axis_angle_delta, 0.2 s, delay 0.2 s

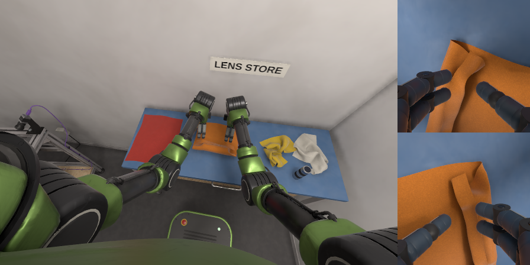R 565 -75 920, -40 0 -92, -91 13 40, 27, tips 0 -23 146, 12 21 146, -12 22 147. L 563 78 919, -41 -1 -91, 90 15 -41, 27, tips 0 23 145, 12 -22 146, -12 -22 146. Base. Camera 102 11 1710, 51 9 -86, 17 -99 0

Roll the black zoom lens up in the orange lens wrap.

right position: -0.4 0.9 0.3; rotation: 0.07 -0.99 0.09 5.2; gripper: 3.4; thumb: 0.0 -0.3 0.0; index: 0.0 0.4 0.0; middle: 0.0 0.4 0.0
left position: -0.4 1.8 0.3; rotation: -0.42 -0.73 0.54 4.7; gripper: 3.5; thumb: 0.0 0.4 0.0; index: 0.0 -0.4 0.0; middle: 0.0 -0.4 0.0
base: 0.0 0.0 0.0
